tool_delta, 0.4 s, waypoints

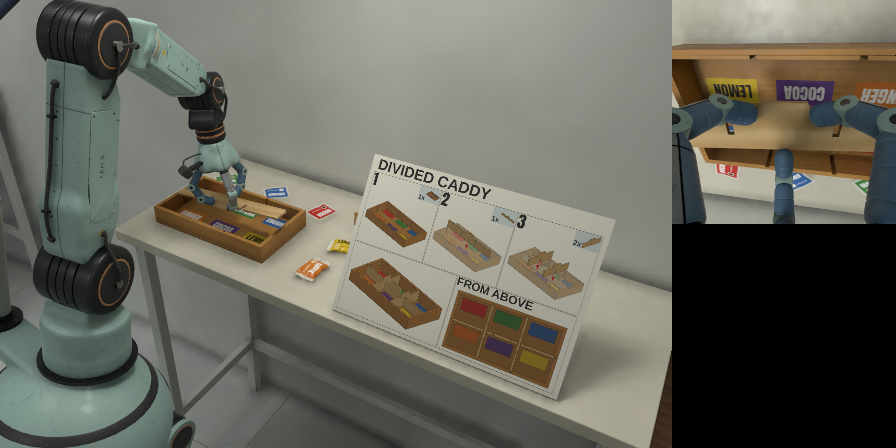R -231 723 1171, 13 99 -7, -45 12 88, 48, tips 0 -33 135, 28 16 133, -27 16 133. Base. Camera 1647, 0 55 83, 100 -1 0

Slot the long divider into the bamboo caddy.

R501480493498502500485t500503500i496497498m503498499 B500500500
